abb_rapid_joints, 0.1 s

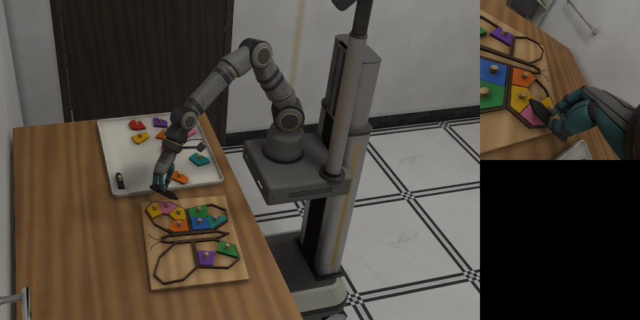R joints 13 24 37 101 -2 24 -21, 521 196 879, 1 -1 -100, 77 63 0, 5, tips 13 30 104, 20 48 105, 5 47 105. Torso joints 445. Base. Camera 794 1642 2053, -27 -76 -59, -96 29 6
MoveAbsJ [13.2,24.0,36.5,101.3,-2.4,24.0,-21.1], vmax, fine, tool0;
g_MoveTo 5.0;
Set_thumb [13.2,29.9,104.3];
Set_index [19.8,47.6,104.9];
Set_middle [4.8,47.3,105.1];
Set_torso [445.4];
Set_base [0.0,0.0,0.0];

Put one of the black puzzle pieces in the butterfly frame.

MoveAbsJ [13.1,30.1,47.2,97.7,-1.6,29.1,-34.8], vmax, fine, tool0;
g_MoveTo 0.0;
Set_thumb [13.2,36.6,102.4];
Set_index [19.3,45.0,103.8];
Set_middle [4.8,43.4,103.5];
Set_base [0.1,-0.1,0.0];
